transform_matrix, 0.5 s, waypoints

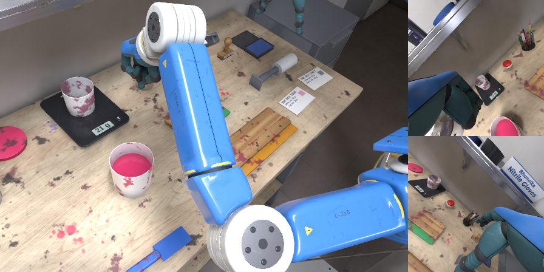R 535 -16 340, 0 0 -100, 100 0 0, 96, tips 15 -12 123, 21 106 124, 4 106 125. L 607 377 298, 0 0 -100, -100 8 0, 0, tips 21 -44 80, 17 -48 124, 6 -44 75. Camera 204 733 786, 35 -55 -76, -74 -66 14
right matrix: 0.000 1.000 -0.001 0.535 1.000 0.000 -0.003 -0.016 -0.003 -0.001 -1.000 0.340; gripper: 0.096; thumb: 0.015 -0.012 0.123; index: 0.021 0.106 0.124; middle: 0.004 0.106 0.125
left matrix: -0.077 -0.997 -0.004 0.607 -0.997 0.077 -0.001 0.377 0.001 0.004 -1.000 0.298; gripper: 0.000; thumb: 0.021 -0.044 0.080; index: 0.017 -0.048 0.124; middle: 0.006 -0.044 0.075

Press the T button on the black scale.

right matrix: 0.000 1.000 -0.001 0.535 1.000 0.000 -0.001 -0.016 -0.001 -0.001 -1.000 0.340
left matrix: -0.156 -0.988 -0.001 0.738 -0.988 0.156 0.003 0.335 -0.003 0.001 -1.000 0.160; thumb: 0.021 -0.045 0.081; index: 0.017 -0.048 0.125; middle: 0.006 -0.043 0.075
